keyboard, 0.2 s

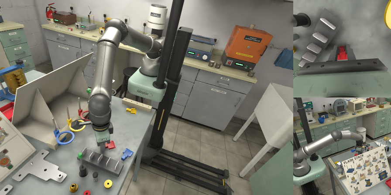R -112 574 410, 0 100 0, -40 0 92, 25. Base. Camera 591, 8 58 81, 99 -14 0

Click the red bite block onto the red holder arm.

> x25
